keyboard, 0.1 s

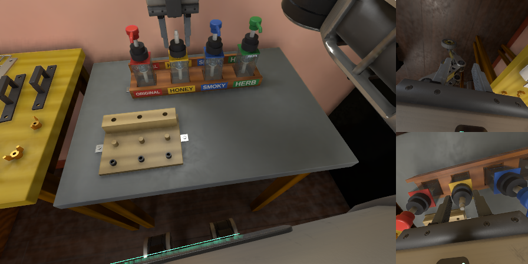R -56 263 466, 0 100 0, 99 0 14, 45. L -526 277 -126, 17 98 3, -20 0 98, 45. Base. Head -11 56. Camera 1211, 0 83 56, 100 0 0

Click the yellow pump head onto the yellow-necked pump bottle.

R> r11
